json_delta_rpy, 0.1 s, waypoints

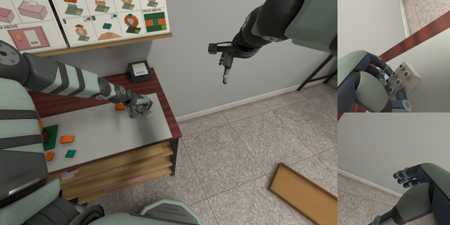R 550 -116 1104, 0 0 -100, 100 0 0, 81, tips 13 -10 103, 18 89 104, 3 90 105, -11 90 102. L 534 181 854, -1 0 -100, -80 61 1, 16, tips 14 -19 91, 14 -58 92, 5 -37 55, -8 -34 49. Base. Camera 129 11 1398, 60 8 -79, 14 -99 0

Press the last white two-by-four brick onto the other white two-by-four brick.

{"right": {"position": {"x": 0.6, "y": 0.4, "z": -0.4}, "rotation": {"roll": 0.0, "pitch": -0.1, "yaw": 0.0}}, "left": {"position": {"x": -17.9, "y": 40.6, "z": 31.3}, "rotation": {"roll": 0.5, "pitch": 0.1, "yaw": 14.5}, "grip": 0.02, "thumb": {"thumb_x": 2.0, "thumb_y": -14.0, "thumb_z": -5.0}, "index": {"index_x": 2.1, "index_y": 13.8, "index_z": -5.5}, "middle": {"middle_x": 0.0, "middle_y": 0.0, "middle_z": -1.6}, "ring": {"ring_x": 0.0, "ring_y": -1.0, "ring_z": -1.4}}, "base": {"forward": 0.3, "left": 0.2, "turn_left": -0.1}}
